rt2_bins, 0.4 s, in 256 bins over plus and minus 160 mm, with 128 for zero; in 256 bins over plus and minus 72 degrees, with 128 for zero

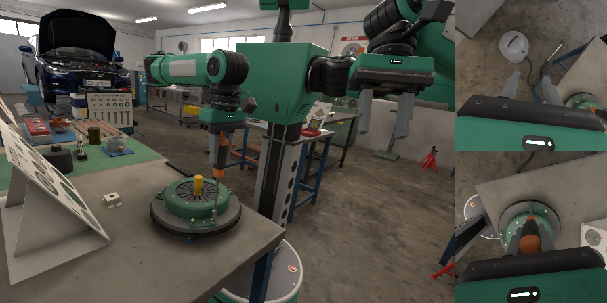R 548 149 248, 1 0 -100, 99 -12 1, 29. L 502 456 384, 43 21 -88, 42 -91 0, 45. Base. Camera 948 489 445, -74 -59 -33, -64 76 9

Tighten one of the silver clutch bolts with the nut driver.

0 129 127 128 128 129 208 254 128 128 128 128 128 128 150 128 128 128
